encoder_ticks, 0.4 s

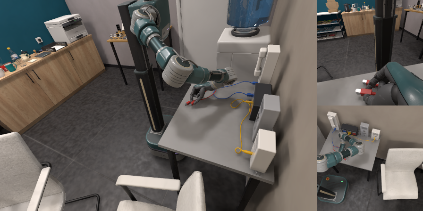R joints 61 43 -97 89 102 -104 -84, 316 -225 35, -35 -54 -77, -84 54 0, 0, tips 14 37 124, 16 57 125, 6 44 67, -10 40 59, -21 40 54. Torso joints 750. Base. Camera 473 -906 624, -38 67 -64, 92 36 -17
2744,2535,948,3066,3213,867,1090,0,14,37,124,16,57,125,6,44,67,-10,40,59,-21,40,54,750,0,0,2048

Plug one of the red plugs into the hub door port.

2746,2536,951,3069,3216,866,1095,0,21,74,103,24,20,102,6,44,64,-10,42,56,-21,41,51,750,0,0,2048
